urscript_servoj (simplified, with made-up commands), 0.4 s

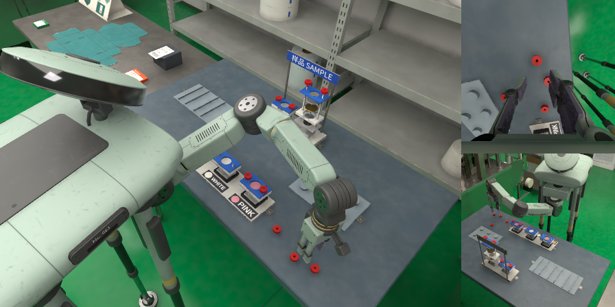R joints 23 112 82 98 67 95 -7, 350 -475 84, 0 1 -100, -90 43 0, 42. Torso joints 578. Base. Camera -110 -538 899, 55 40 -73, 59 -81 0
servoj([0.3959, 1.9585, 1.4249, 1.7074, 1.1607, 1.6623, -0.1297])
rq_move(167)
set_torso([0.578])
set_base([0.000, 0.000, 0.0000])

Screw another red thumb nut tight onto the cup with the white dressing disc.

servoj([0.4767, 1.9475, 1.5147, 1.6518, 1.1938, 1.5954, -0.3555])
